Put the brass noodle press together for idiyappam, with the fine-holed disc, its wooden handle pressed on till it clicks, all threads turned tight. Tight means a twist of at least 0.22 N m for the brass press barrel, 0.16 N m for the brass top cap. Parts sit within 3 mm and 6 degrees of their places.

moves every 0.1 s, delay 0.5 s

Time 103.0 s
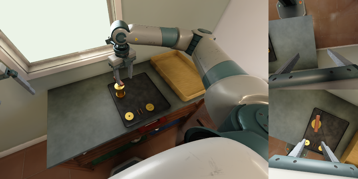C551 R492622360500600500578500563070e576567364 L367615324500600500410500456128e437503301 E474552

hold
hold
hold
hold
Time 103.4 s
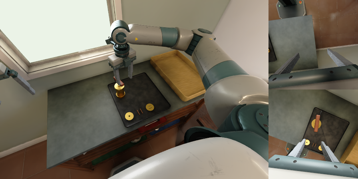C551 R492621360500600500578500563070e576567364 L367615324500600500410500456128e437503301 E474552

hold
hold
hold
hold
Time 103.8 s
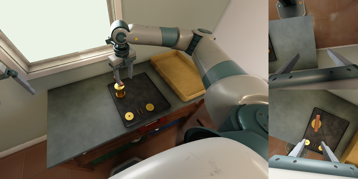C551 R492622360500600500578500563070e576567364 L367615324500600500410500456128e437503301 E474552

done
